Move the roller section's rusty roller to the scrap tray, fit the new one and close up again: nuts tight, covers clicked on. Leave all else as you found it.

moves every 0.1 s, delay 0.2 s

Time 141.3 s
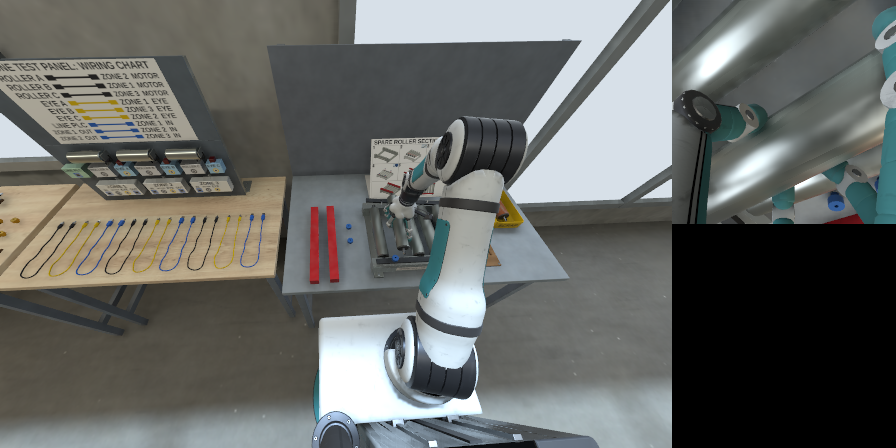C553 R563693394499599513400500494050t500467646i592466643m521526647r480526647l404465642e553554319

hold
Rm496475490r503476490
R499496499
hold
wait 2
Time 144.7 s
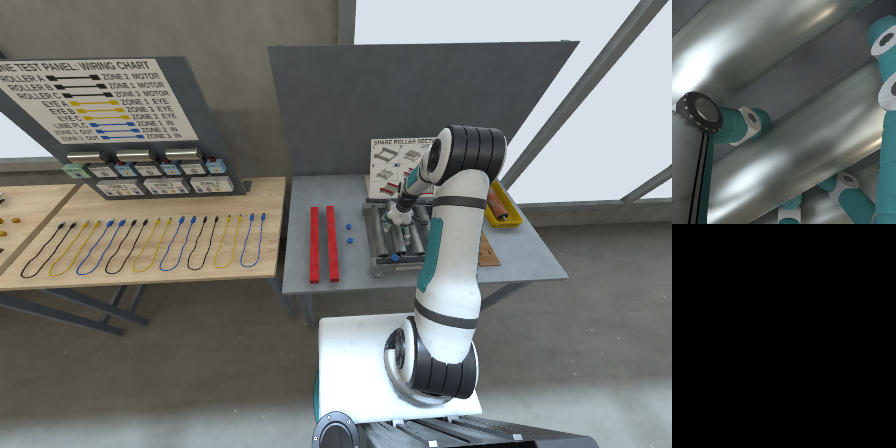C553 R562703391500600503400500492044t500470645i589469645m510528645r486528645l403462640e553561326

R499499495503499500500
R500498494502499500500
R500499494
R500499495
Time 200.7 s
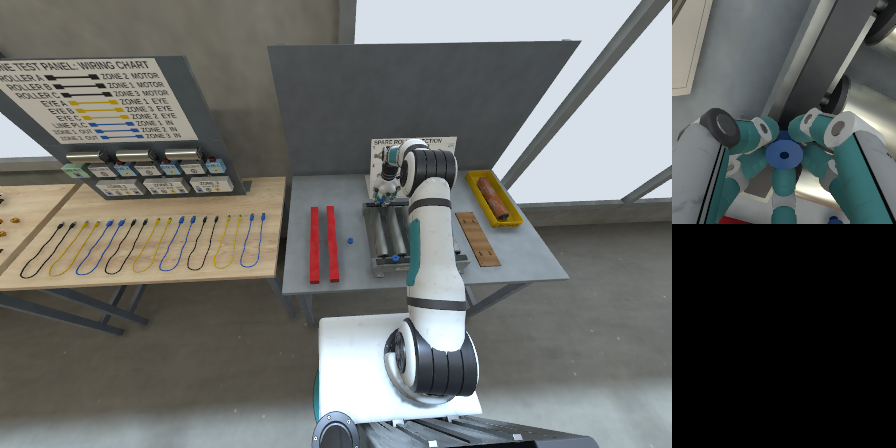C553 R551696427500600500439500421024t500480648i519493648m513516648r489516648l481494648e547581339

R500499498500555500500t500513492i480507488m487483488r511483488l519505488
R500499499500555500500i481507489m488484489r511484489
R500498499500555500500l519504489
R500498499500555500500t500512494i482508490m488485490
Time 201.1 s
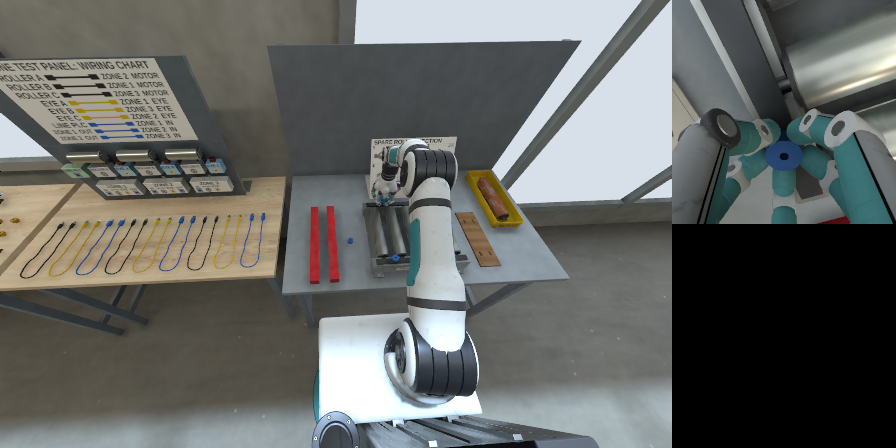C553 R551696427500600500401500489021t500482646i517494646m511515646r489515646l482495647e547581339

R500498499500554500500
R500498499500554500500
R501498499501555500500
R501498499501555500500
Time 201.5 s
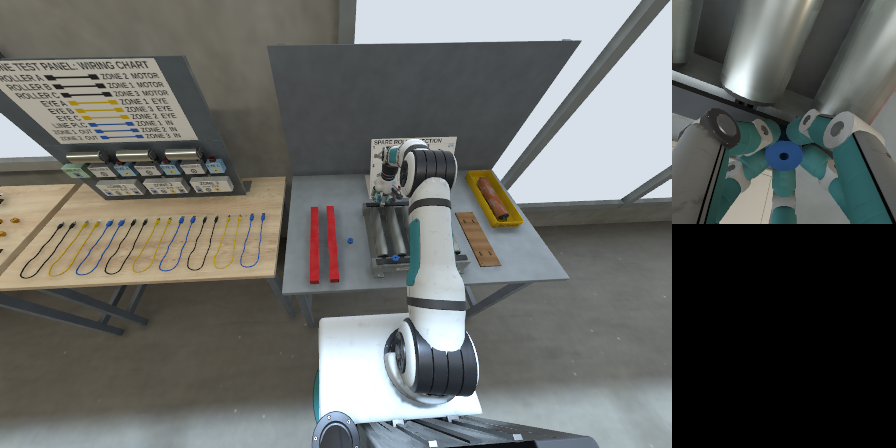C553 R551696427500600500417500556021t500482646i517494647m511515646r489515646l482495647e547581339

R501498499500555500500
R500498499500555501500
R500498499500554500500
R500498499500554500500i483509489m488487490r509485490l518502489
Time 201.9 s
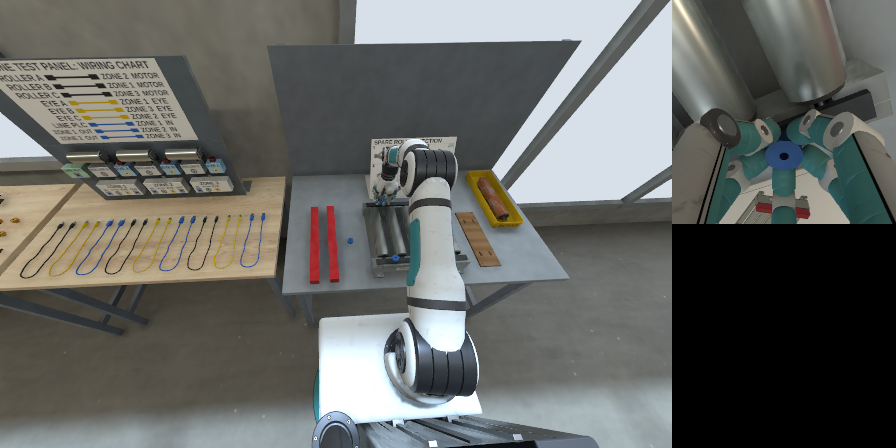C553 R551696427500600500482500598021t500482646i517494647m511515647r489515646l482495647e547581339

R500498499500555500500t500511495i485510490m488488491r507485492l517501491
R500498499500555500500t500508496i488509492m490491493r505488494l514500493
R501498499500555500500r506488493
R501498499500555500500m491490493r507488493
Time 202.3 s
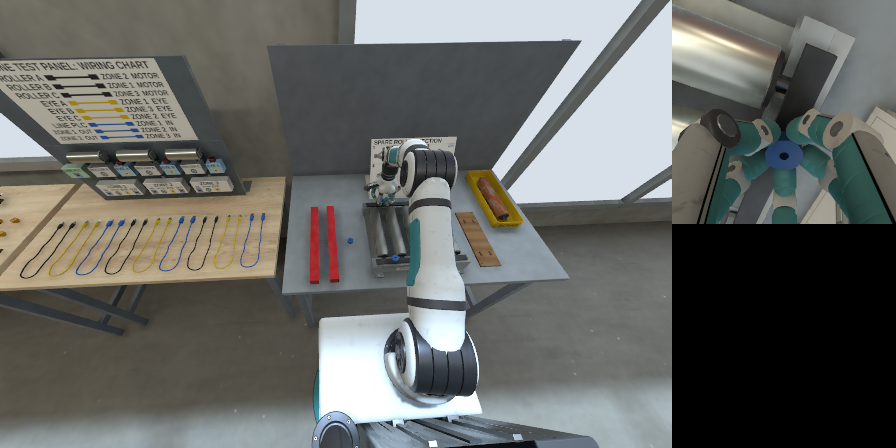C553 R551696427500600500566500575021t500482647i517494647m511515647r489515646l482495647e547581339

R501498499501555500500t500509495i487508492m490489492r507487492l516500492
R500499499501555500500t500511494i484510490m488487491r508485491l518501490
R500498499500555500500t500512493i483512488m485487489r507482489l520501488
R501498499500555500500i483514488l520500489
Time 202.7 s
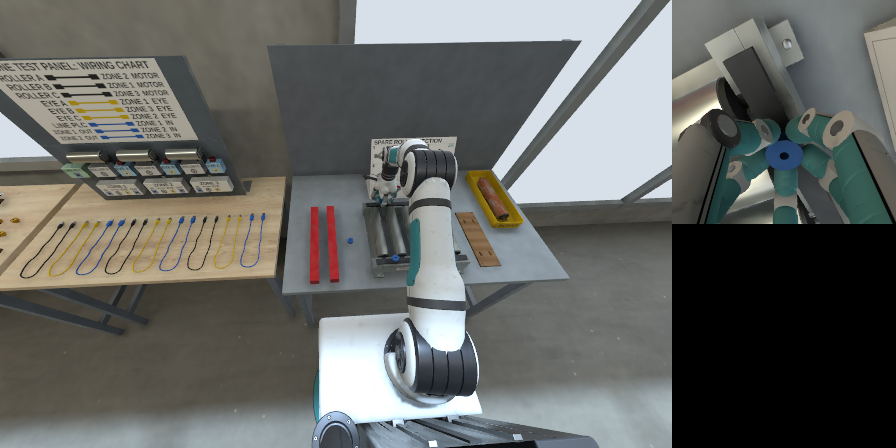C553 R551696427500600500599500515021t500482646i517492647m512514647r491516646l482495647e547581339

R501498499500544500500i484516489m482489490r503480490l519498490
R501498499500529500500i485518489r502479490l519496490
R501498499500521500500i486518489m480493490r500477490l521493490
R500498498500519500500i487519489r499477489l522491489
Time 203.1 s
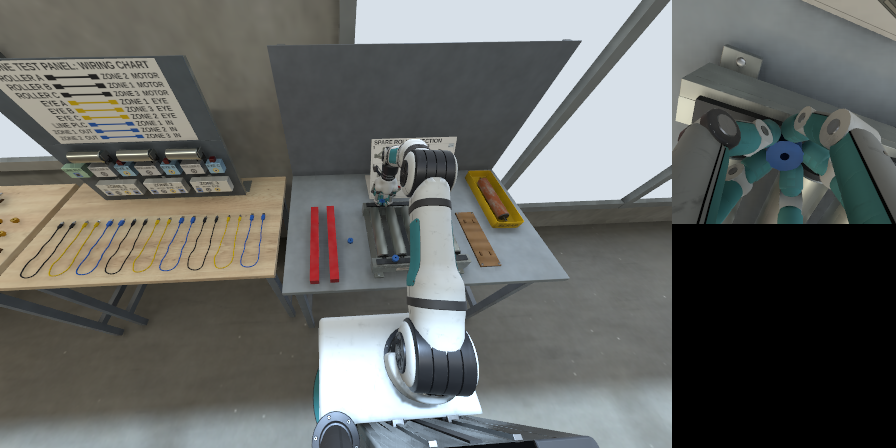C553 R551697427500600500581500441021t500482646i515490646m515511646r494518646l482499646e547581339

R500499499500496500500m479496490r499476489l522489489
hold
Ri487518489m478496490
hold
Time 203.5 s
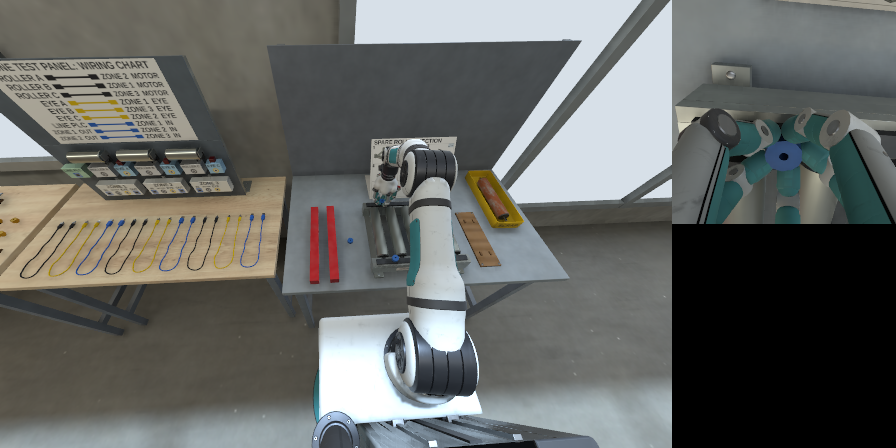C553 R551697427500600500574500432020t500482646i515491646m515510646r491516646l481498646e547581339

hold
Rt500508496i490510493m486496494r504485493l517497492
Rt500502499i497503498m496499498r501495498l505499498
Rt500499500i500499500m500501500r500501500l499500500
R500497498500499500500i501500500m500501500
R501486498500487500500t500499500r499500500
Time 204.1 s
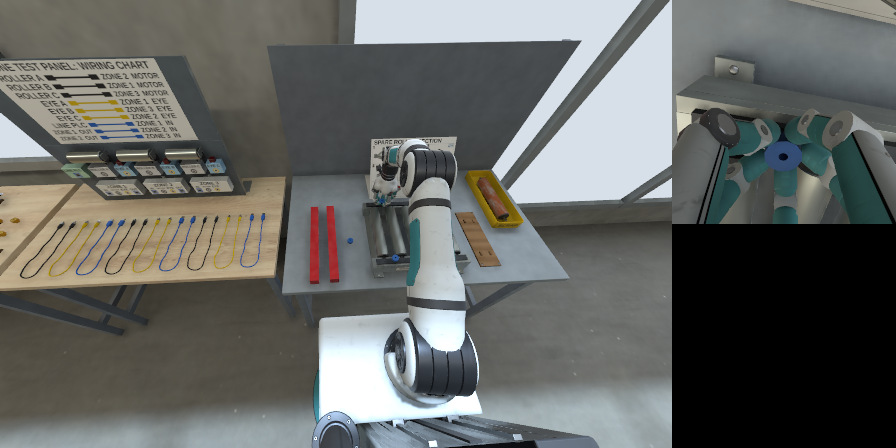C553 R551696427500600500577500436022t500481646i517492647m515512646r490517647l481497647e547581339

R499475497500472500500i501501499m499501499r499500499l499499499
R489474486501458500500t500497499i502500499m501502499r498502499l497498500
R478482474500449500500t500494500i507499500m503507500r496505500l494497500
R475491471500445500500t500494500m502507500r496504500l495497500
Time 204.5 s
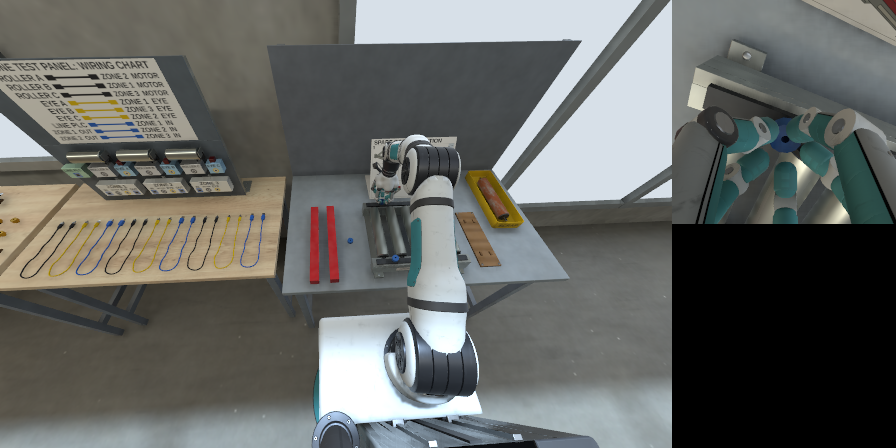C553 R551690426500600500592500460024t500480646i518492646m515513646r489517646l480496646e547578337

R477497473500443500500i505499500m500506501
R479500474499443500500i503500500r498501500l499498500
R478500474499444500500
R478501474500444500500m500501500
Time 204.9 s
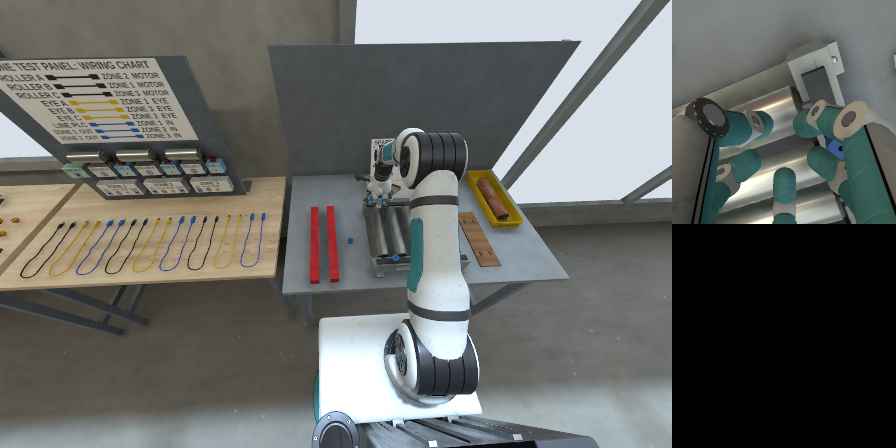C553 R539687413500600500587500549037t500473646i525491646m516521646r485522646l474493646e541565330

R479500474500444500500m500501500
R479500474500444500500
R479500475499444500500
R479500475499443500500
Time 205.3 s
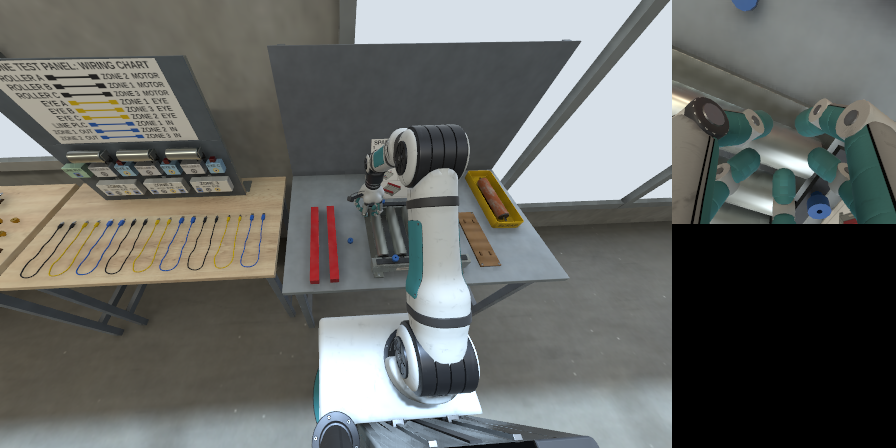C553 R531687404501600501533499594038t500473646i526492646m516522646r484522646l475492646e538560326

R479501474500443500500
R479503474500444501500
R479505475499445500500
R481513477500447500500
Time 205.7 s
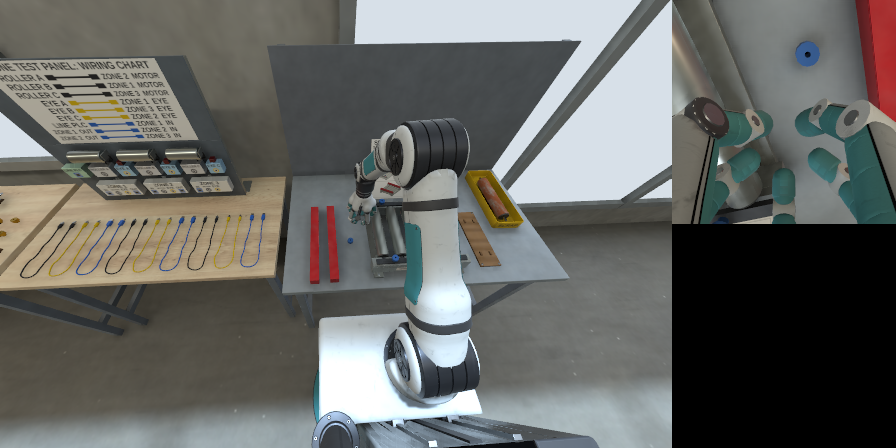C553 R521688392500600501444500583038t500473646i526492646m516522646r484522646l475492646e533554320

R484521480500451500500
R491525487500460500500
R497522495500469500500
R501513498500482500500
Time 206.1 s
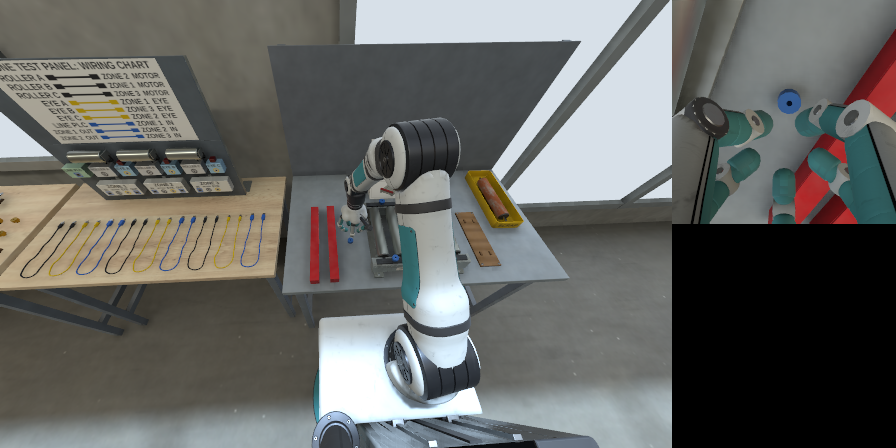C553 R514695384500600500405500532038t500473646i526492646m516522646r484522646l475492646e530554319

R501504499
hold
hold
R501512499t500498500i502499500m501502500r499502500l498499500
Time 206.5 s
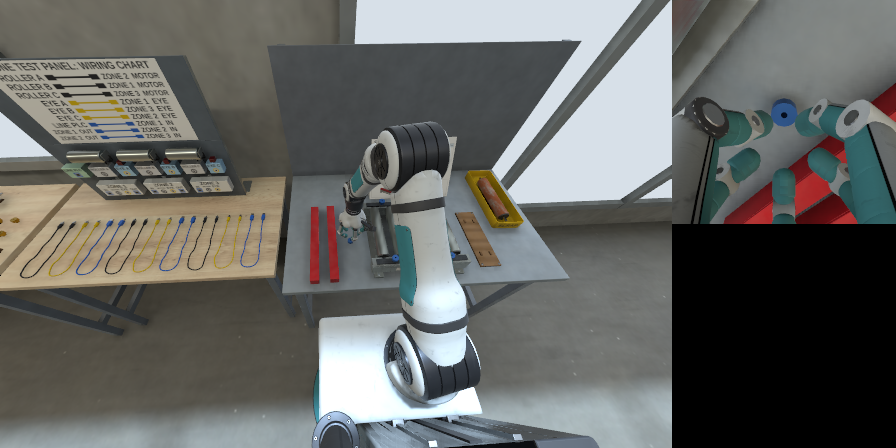C553 R514700384500600500401500511038t500473646i526492646m516522646r484522646l475492646e528557322

R501525499
R501529499
R501525500i501500500
R501520499
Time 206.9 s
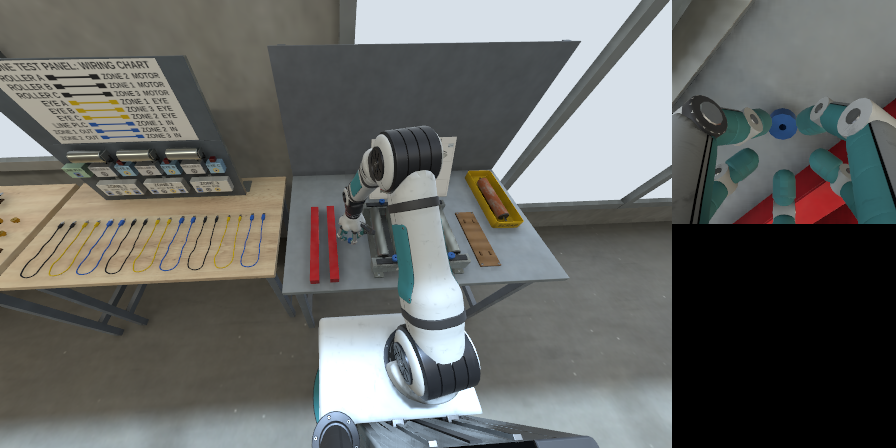C553 R514707384500600500401500511041t500472646i527491646m517523646r483523646l473491646e527561325

R501515498
R501507499
R501501500500500501500
hold
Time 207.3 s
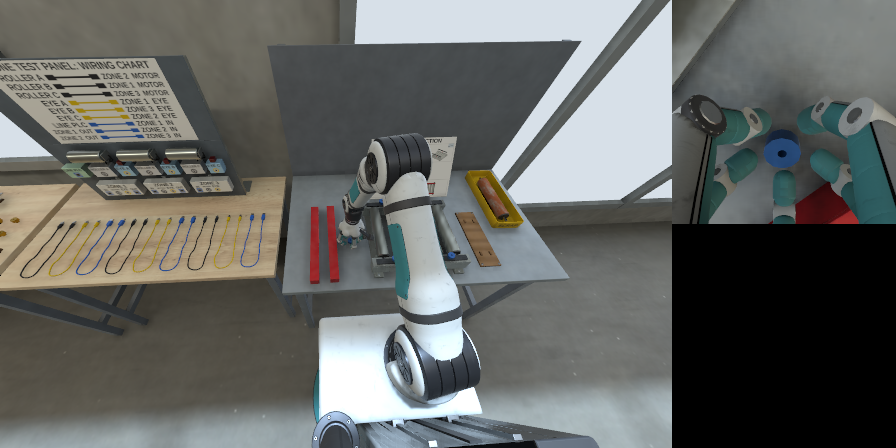C553 R514716383500600500401500511042t500471646i528491646m517524647r483524646l473491646e526567329

R501499499
Rt500501500i499500500m499499500r501499500l501500500
Rt500504500i495502500m497496500r503496500l504502500
Rt500508500i492503500m495493500r505493500l507503500
Rt500510500i490503500m494491500r506491500l510503500
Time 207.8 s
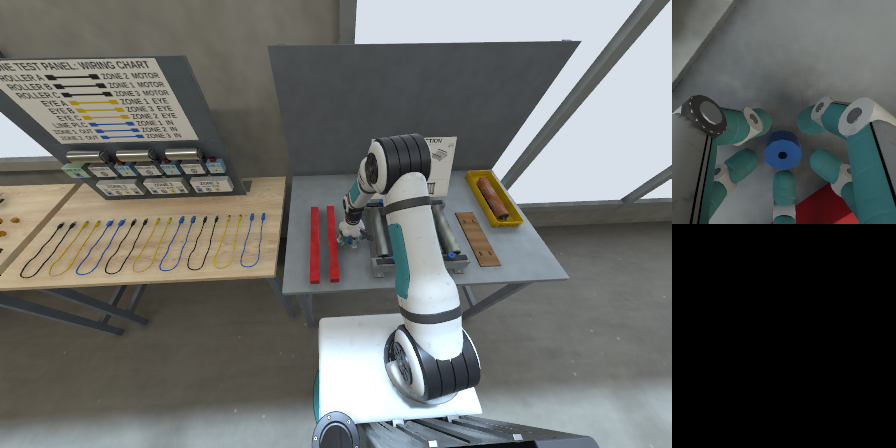C553 R514716384500600500401500511039t500473646i526491646m516523647r484522646l474491646e527567330

Rt500511500i489503500m494491500r506491500l511503500
Rt500502499i495502498m497495498r503496498l505501498
Rt500505496i492503495m494492494r506492494l508503495
Rt500510493i486504490m491488490r509487490l513505491
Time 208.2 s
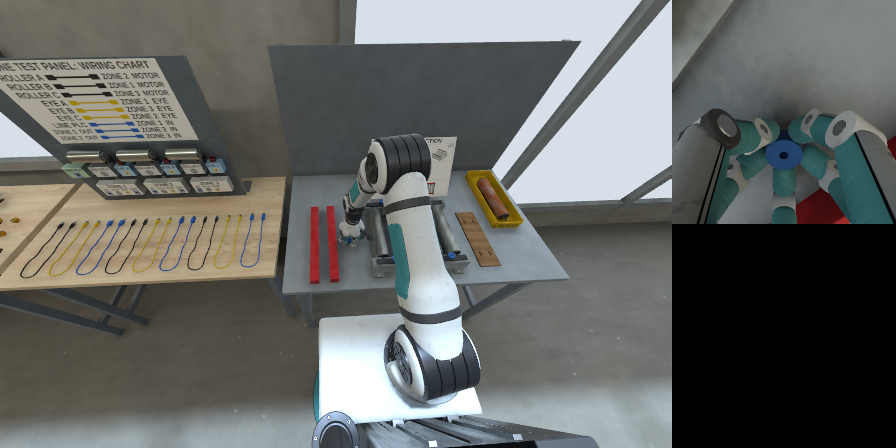C553 R514715384500600500401500511023t500481647i518494648m511516648r488516648l481494647e527567330

hold
Rt500507496i491503494m494492494r506491494l509504494
Ri491503495m494493495
hold
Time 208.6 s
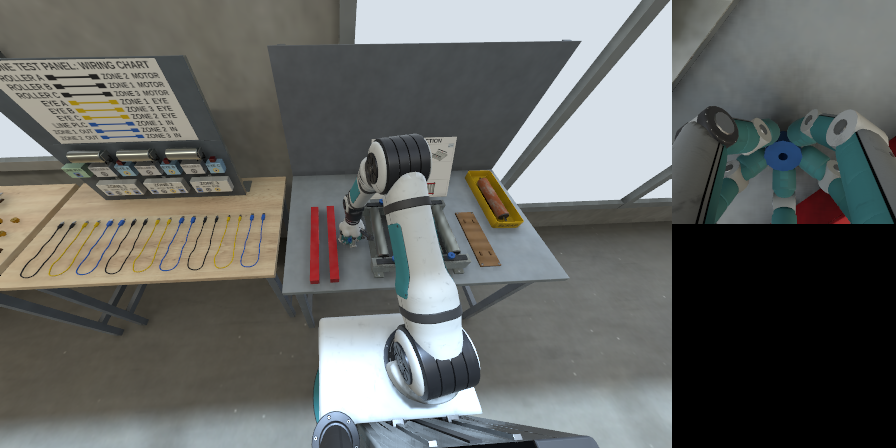C553 R514716384500600500401500511021t500481646i518494645m511515645r489515646l482494646e527567330

Rl509504495
R501497499
R501488499500498500500
R501475499500495500500
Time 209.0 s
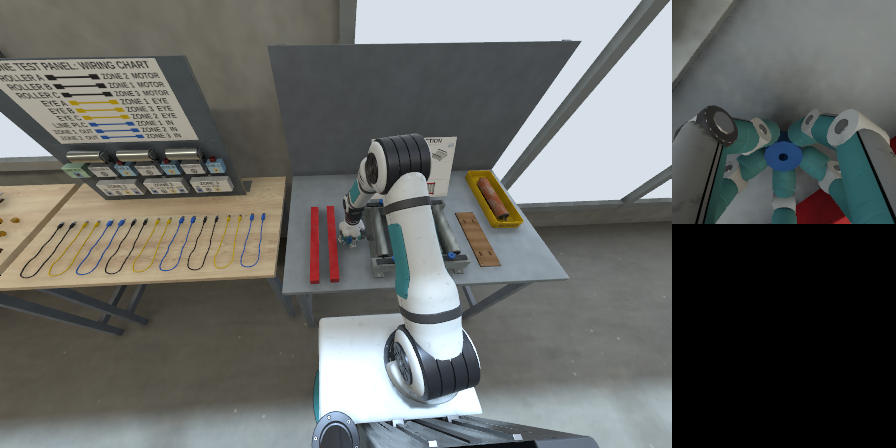C553 R514716384500600500401500511022t500481645i518495645m511515645r489516646l482494645e527567330

R501460500500491500500
R501451500500488500500
R505447508500487500500i490502495m494491495r507490494l510504495
R510451518500487500500t500509496i488502494m493490494r508488493l512505494
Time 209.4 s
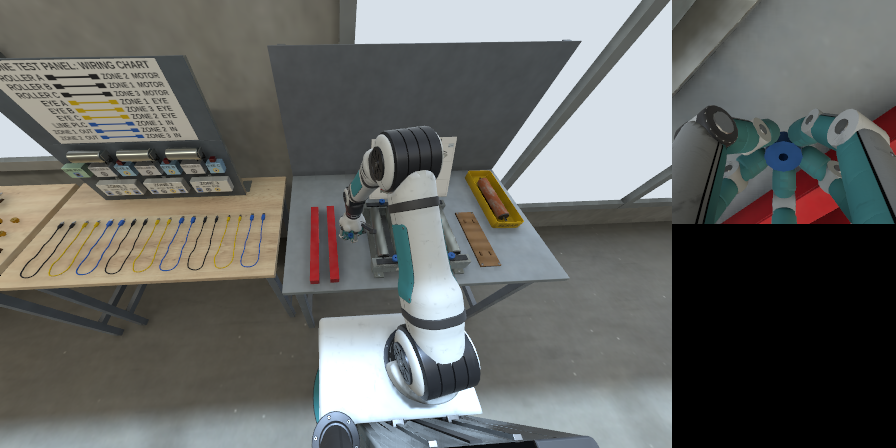C553 R514700384500600500400500499022t500481645i518495645m511515645r489516646l482494645e528557322

R518467534500486500500t500510495i486503493m492489493r509487492l513505493
R524486547499486500500t500511494i486504492m491488492r509486491l514506492
R528498553499487500500t500509495i487503493m492490493r508488492l512505493
R529499554500487500500t500511494i486504492m491488492r509486491l514506492
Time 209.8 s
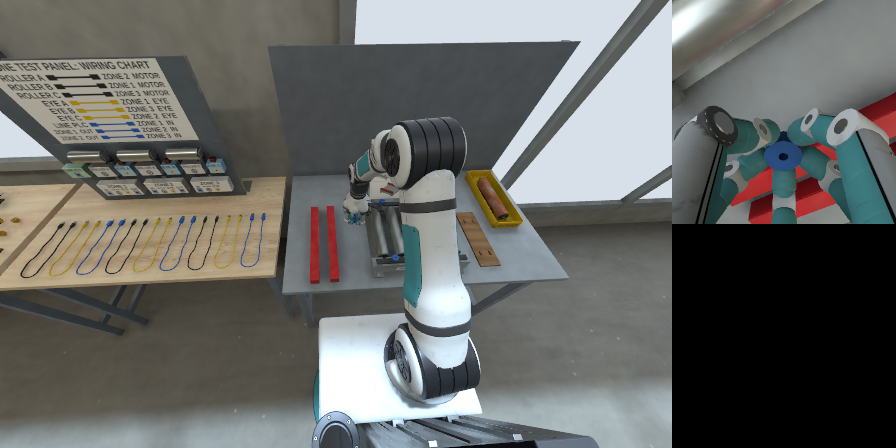C553 R520686398500600500402500479021t500481645i517494645m511515645r489515646l482494645e533556322

R529499553501487500500
R529499552501487500500
R534499549501487500500
R541499543501487500500
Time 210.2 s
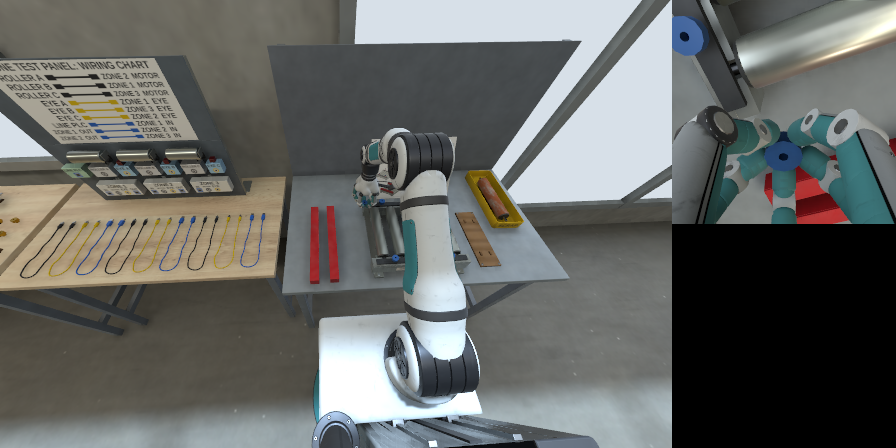C553 R532686420500600499408499461021t500481645i518494645m511515645r489515646l482494645e538571334

R550499529501487500500
R556499516501487500500
R560498508501487500500
R561498504501487499500
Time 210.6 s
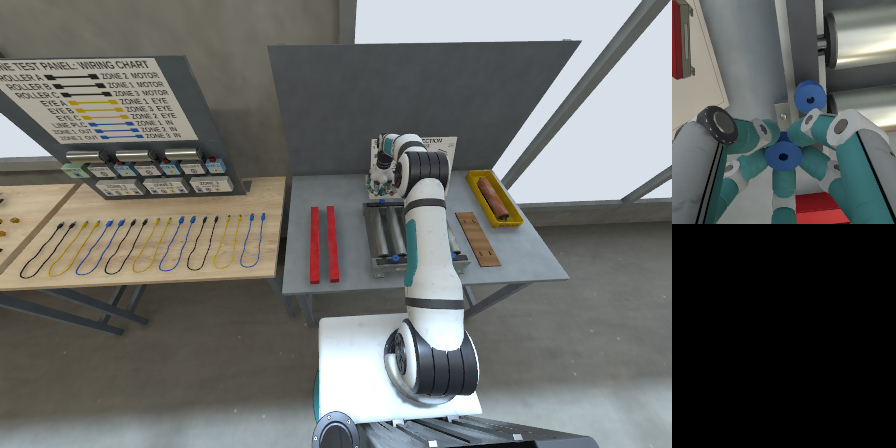C553 R552687434499600499418499443021t500481645i518494645m511515645r489515646l482494645e547584340

R562499502501486499500
R561499502501486500500
R560500500500487500500
R557499497500488500500
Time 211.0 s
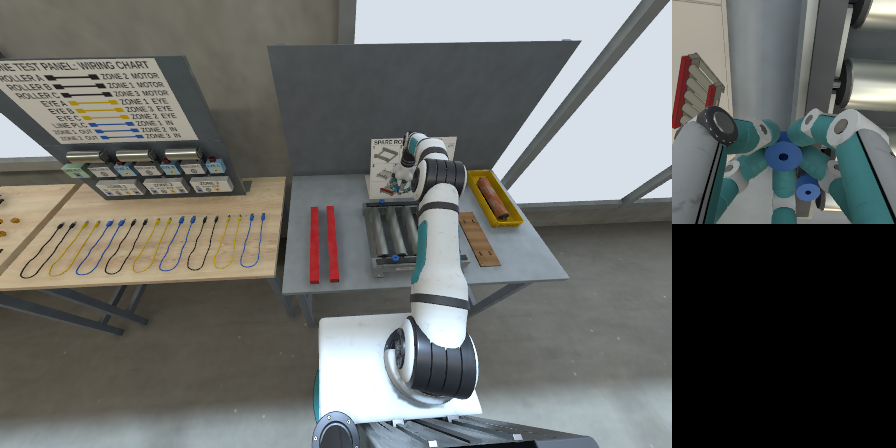C553 R577686436500600500431500428021t500481645i518494645m511515645r489515646l482494645e559591341

R551499492501489500500
R544499487501490499500
R535502485500493499500i486503492m490489492
R526505486500495500500
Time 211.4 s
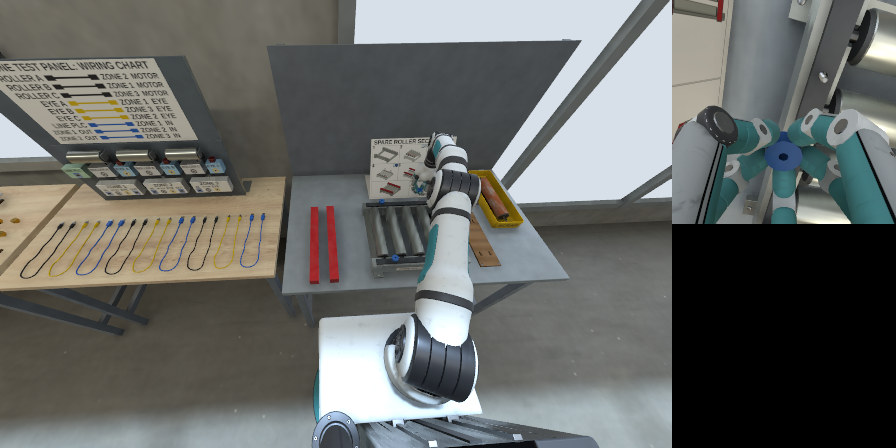C553 R599687434500600500444500417021t500481645i518494645m511515645r489515646l482494645e569596340

R515510490
R507511495
R502507498500500499500
R500501499
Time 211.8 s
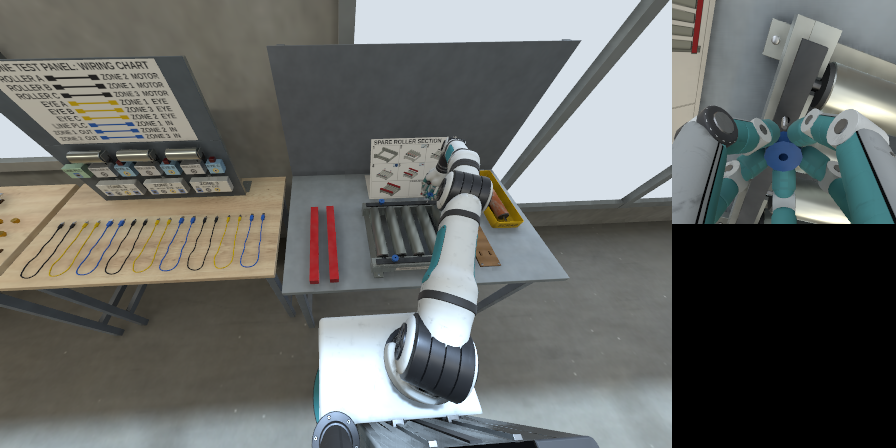C553 R607690430499600500447499415021t500481645i517494645m511515645r489515646l482494645e573596339

hold
hold
hold
hold
R499499499
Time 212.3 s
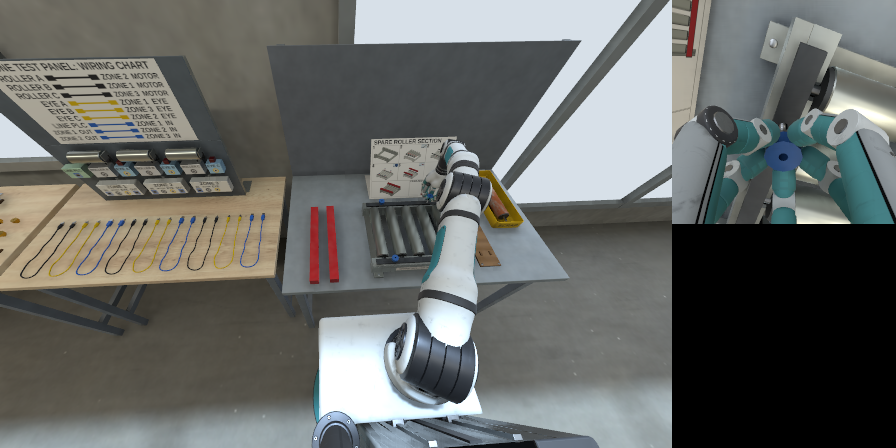C553 R607691430500600500447500415021t500481645i517494645m510515645r489515646l482494645e573597339

R498499498i486502493m491488492
hold
R499498499
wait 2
R500502499
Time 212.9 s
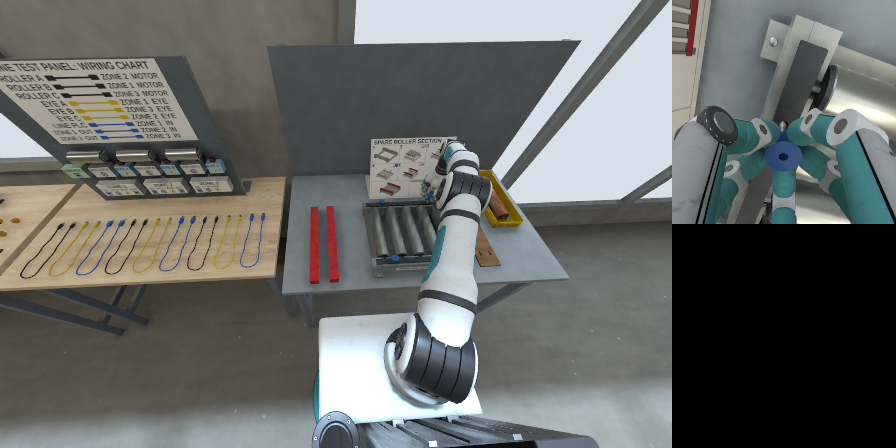C553 R607691430500600500447500415021t500481645i517494645m511515645r489515646l482494645e573597339

R500504499
R500505499
R500504499
R499504498
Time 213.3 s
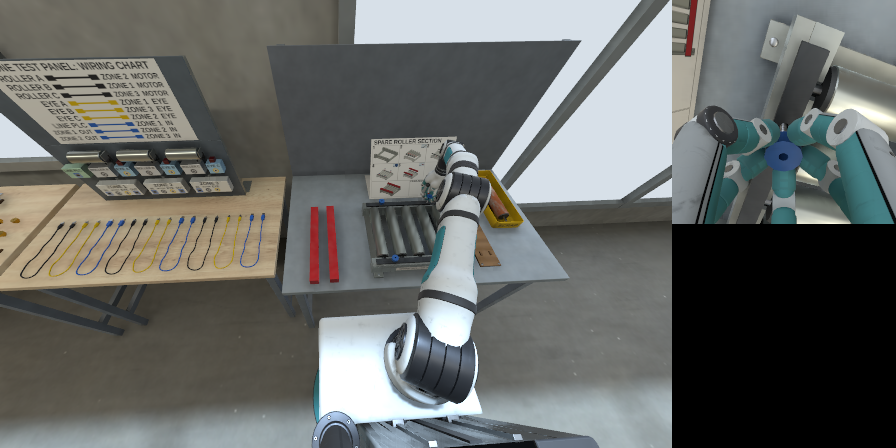C553 R607693430500600500447500415021t500481645i517494645m511515645r489515646l482494645e573598339

R499504498
hold
R500500499
hold
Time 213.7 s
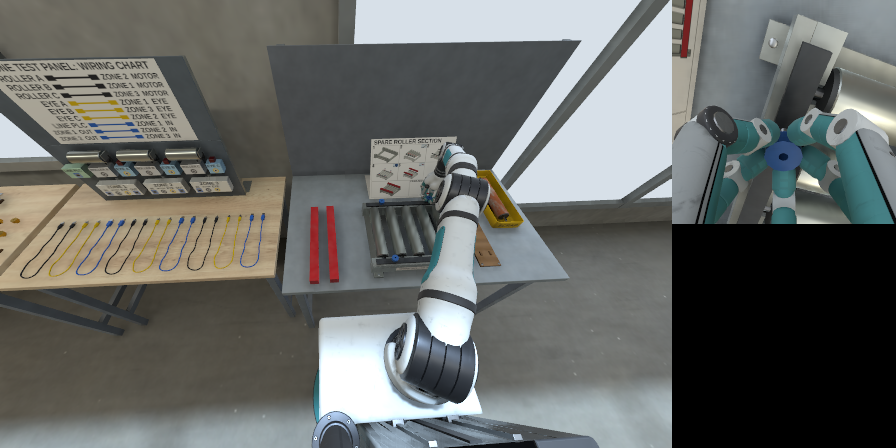C553 R607695430500600500447500415021t500481645i517494645m511515645r489515646l482494645e573599339

hold
R500501499500522500500
R500504499500545500500
R499503499500554500500
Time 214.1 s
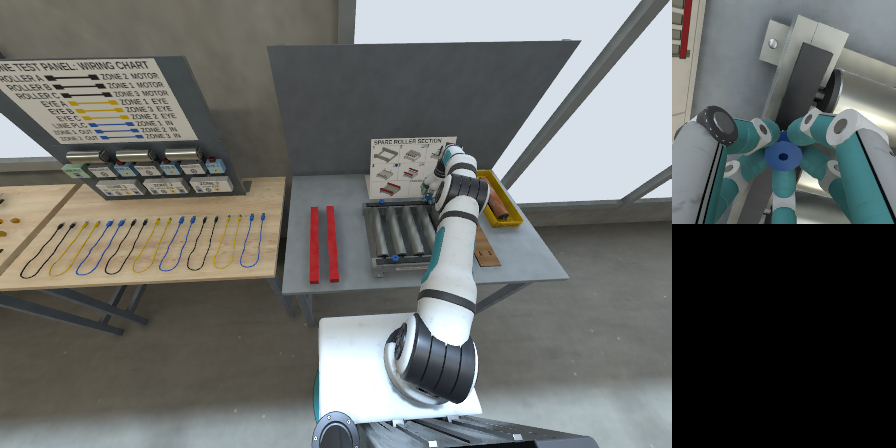C553 R607695430500600500445500417021t500481645i517494645m511515645r489515646l482494645e573599340

R499501498500554500500
R499501498500555500500i487504493m490490492r508485490l514503492
R499501498500555500500
R499501498500555500500
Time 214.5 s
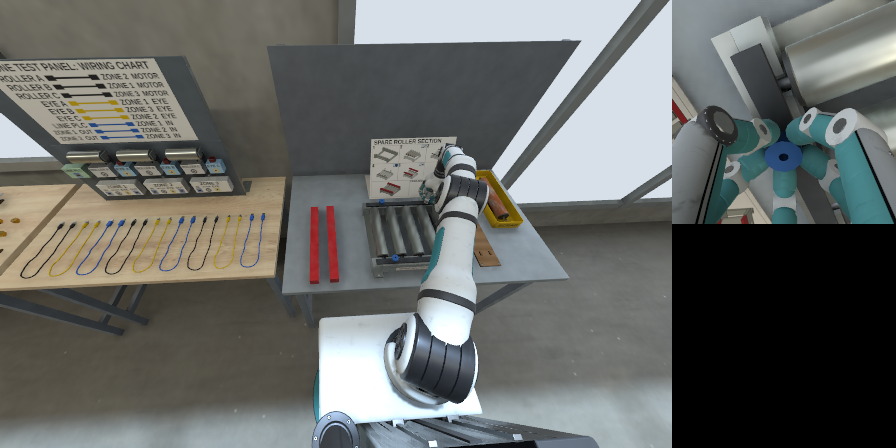C553 R607696430500600500401500490021t500481645i517493645m512514645r489515645l482495645e573600340

R500501498500554500500
R500501498500554500500
R500501498500555500500
R499500498500555500500
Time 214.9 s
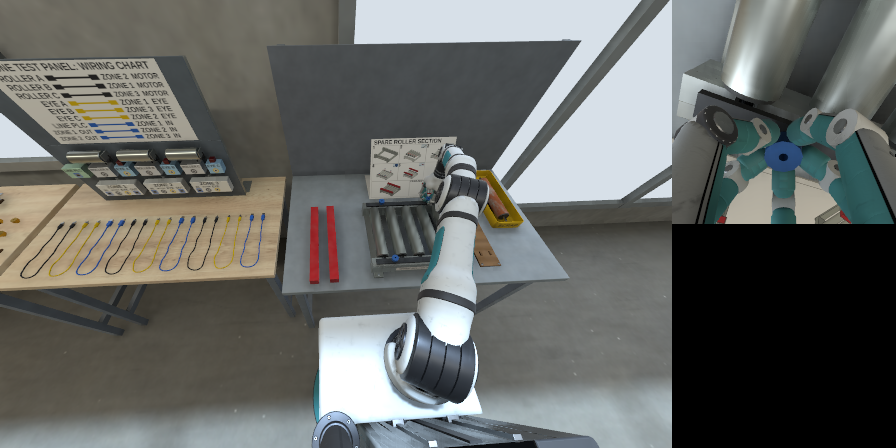C553 R607696430500600500417500556021t500481645i517494645m511514645r489515645l482494645e573600340

R499500498500555501500
R500501498500555501500
R500501498500554500500
R499500498500554500500
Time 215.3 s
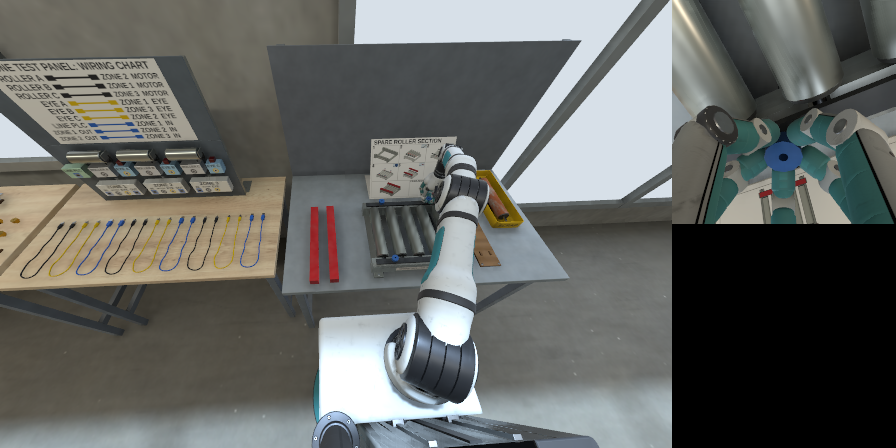C553 R607696430500600500484500599021t500481645i517494645m511514645r489515645l482494645e573600340

R499500498500555500500
R499500498500555500500
R499500498500554500500m490490493r509486491
R499500498500554501500
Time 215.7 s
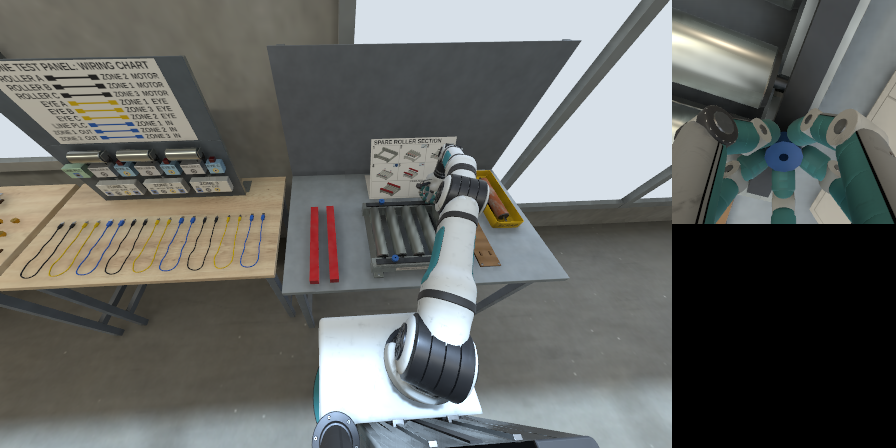C553 R607696430500600500559500580021t500481645i517494645m511515645r489515645l482494645e573600340

R499500498500555501500
R499500498500555500500
R499500498500555500500
R499500498500555500500
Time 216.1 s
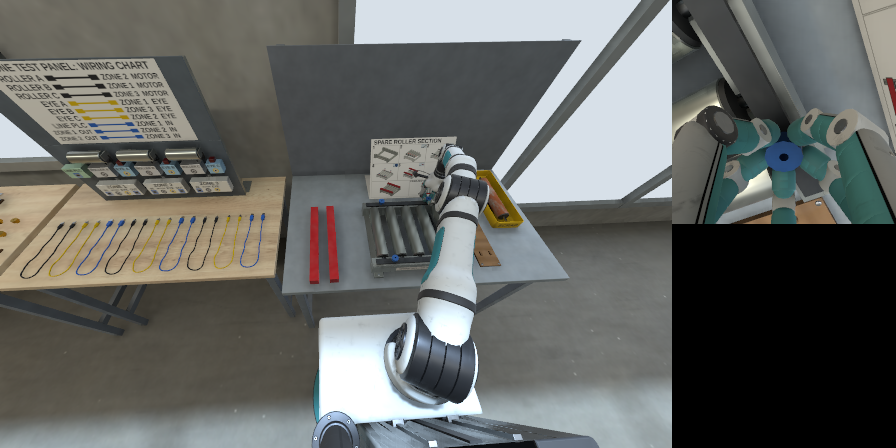C553 R607696430500600500599500513021t500481645i518494645m511515645r489515645l483494645e573600340

R499500498500555500500
R499500498500554500500
R499500498500554500500
R499500498500555500500
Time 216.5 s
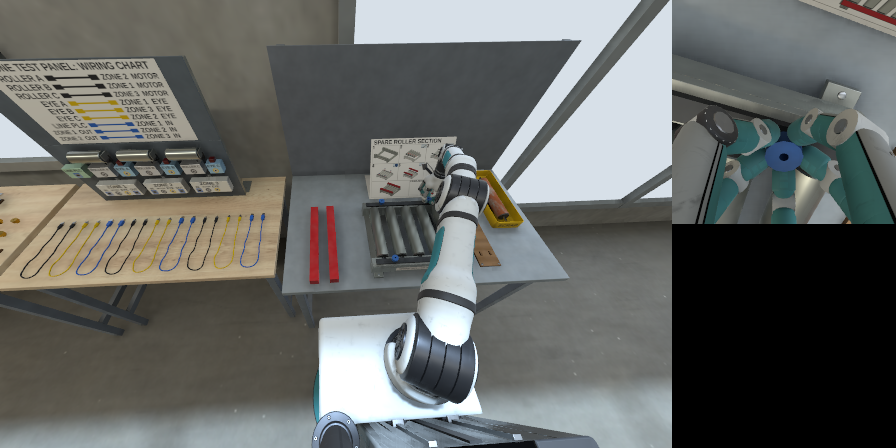C553 R607696430500600500572500431021t500481645i518494645m511515645r489515645l483494645e573600340

R499500498500555500500
R499500498500554501500
R499500498500540501500
R499500499500519500500
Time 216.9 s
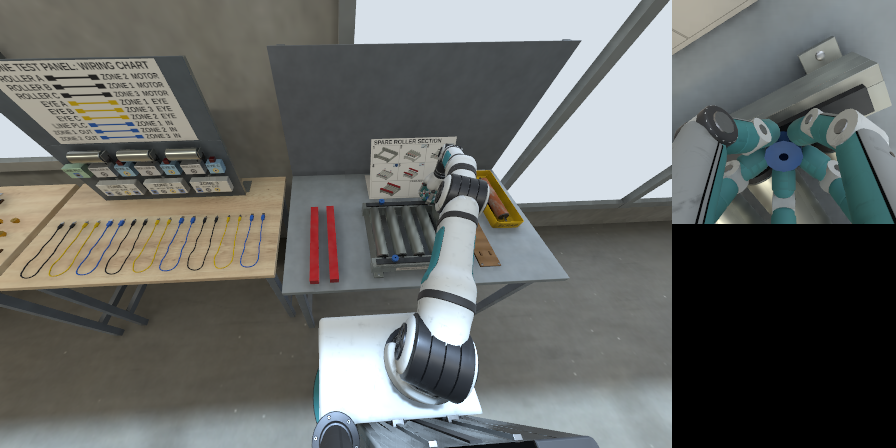C553 R607696430500600500500500400021t500481645i518494645m511515645r489515645l483494645e573599340

Rt500512493i486503493r510487491
hold
R499500498500500500500t500511494i487503493m490491493r509487492l513504493
Rt500505497i493501497m495495497r504494496l506502497
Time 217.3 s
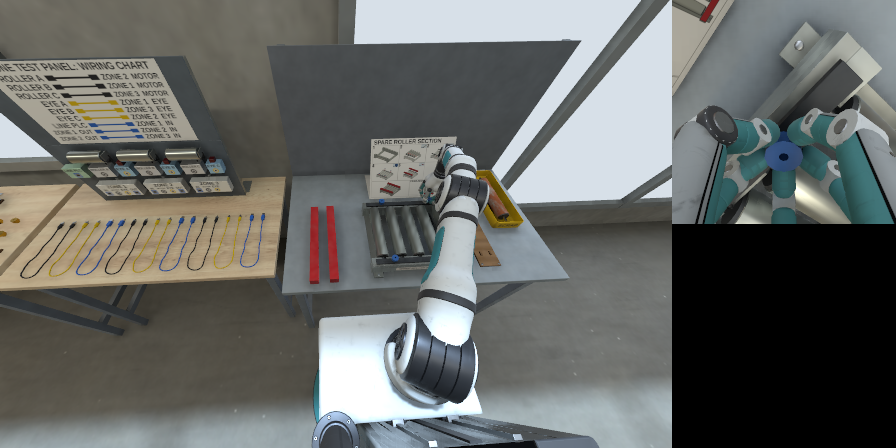C553 R607696430500600500483500401021t500481645i518494645m511515645r489515645l483494645e573600340

Rt500500501i499500500m500500501r499500500l501500500
Rt500499500i501500500m500501500l499500500
Rm500501500r499500500
R499501499500486500500t500500499i501500499m500501499r500500499l499500499
R499500499500466500500t500499500i501500500m501501500r499501500
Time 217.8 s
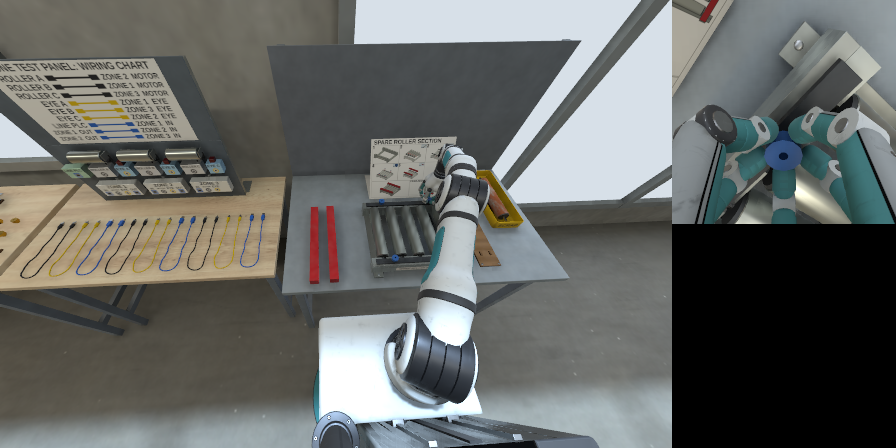C553 R607696430500600500483500402024t500479646i519493646m512516646r488516646l481493646e573599340

R500499499500451500500t500497500i502499500m502503500r498503500l497499500
R500498499500446500500i502499500
R500498499500446500500
R500499499500446500500i502499500m502502500l498500500
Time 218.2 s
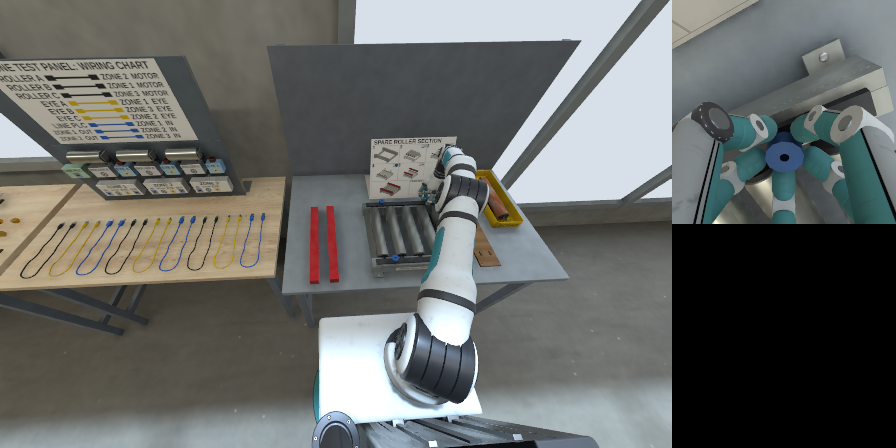C553 R607696430500600500543500410030t500477645i521493646m513518646r487518645l479492645e573600340

R500499499500445500500t500499501i502499501r499502501l498500501
R499499498500445500500t500498501i502499501m501502501l498500501
R499498498500446500500
R500498499501446500500
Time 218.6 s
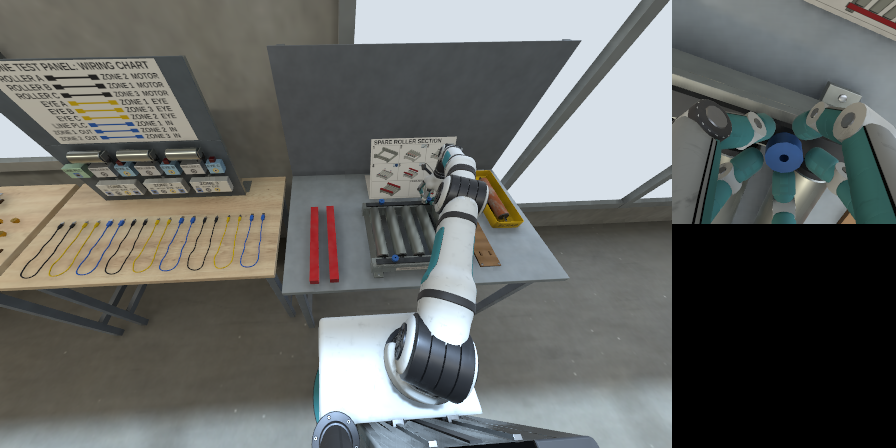C553 R607696430500600500595500468034t500475646i524492646m515520646r486520646l477492646e573600340

R500498499501445500500i501500500
R500499499500445500500
R499499499500446500500
R499499499500446500500l499500501
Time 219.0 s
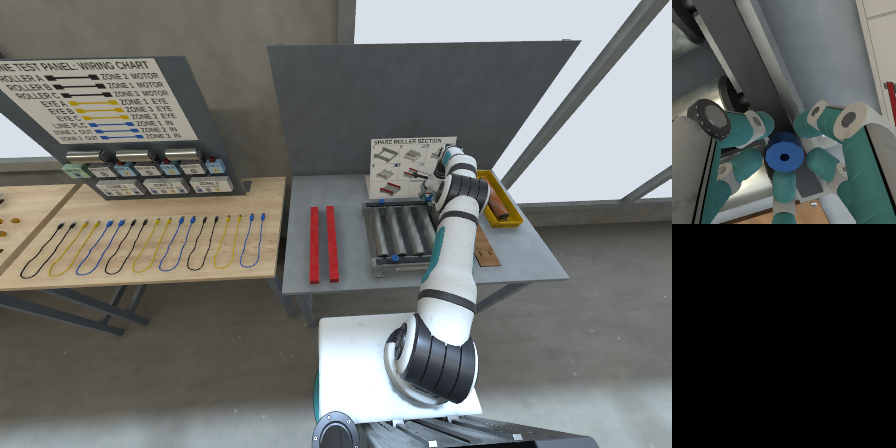C553 R607696430500600500589500546035t500474646i524492647m515521647r485520646l476492646e573600340

R500498499500445500500
R500498498500445500500
R500499498500446500500
R500499499500446500500
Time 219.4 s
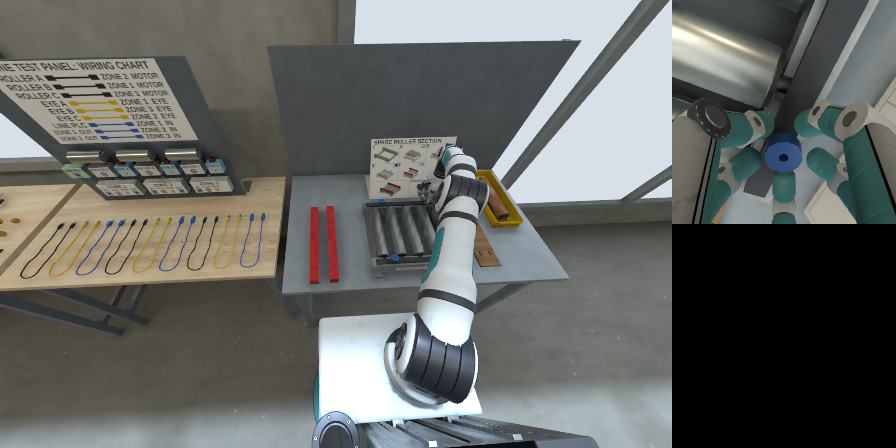C553 R607696430500600500528500596035t500474646i525492647m515521647r485520646l475492647e573600340

R500499499500445499500
R499498499501445500500
R499498498500445500500
R500498499500446500500
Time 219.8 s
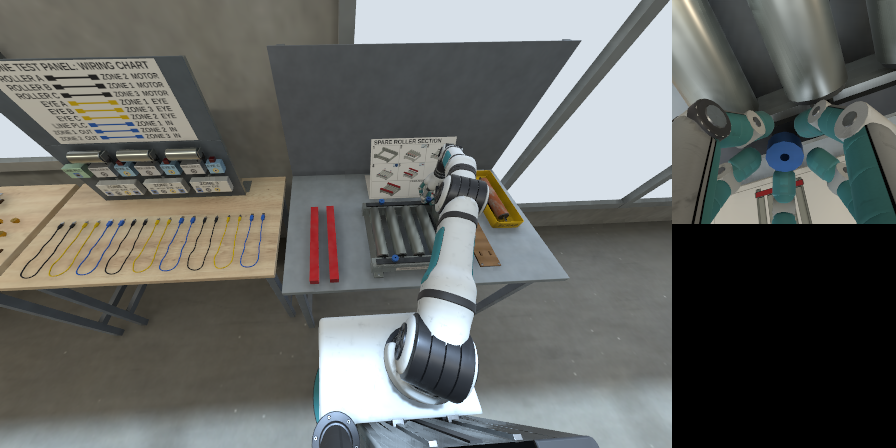C553 R607696430500600500460500591035t500474646i525492647m515521647r485520646l475492647e573600340

R499499499500446500500
R499499499500445500500
R500499498501445500500
R500499498501446500500
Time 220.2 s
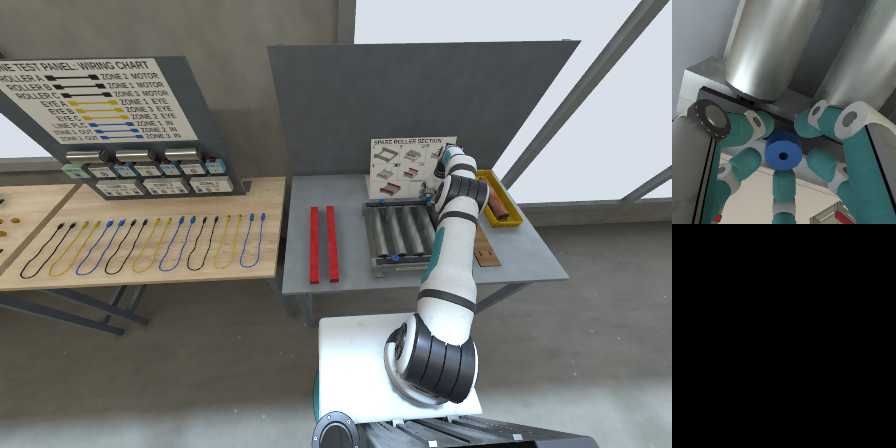C553 R607696430500600500403500525035t500474646i525492647m515521647r485520646l475492647e573600340

R500498499500446500500
R499498499500445499500
R499499499501445500500
R500499499500451500500
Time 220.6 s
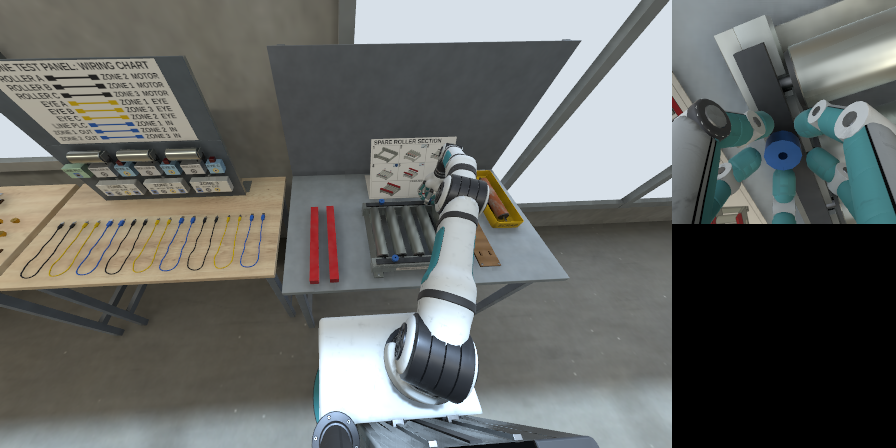C553 R607696430500600500410500457035t500474646i525492647m515521647r485520646l475492647e573600340

R500498499500470500500
hold
hold
hold
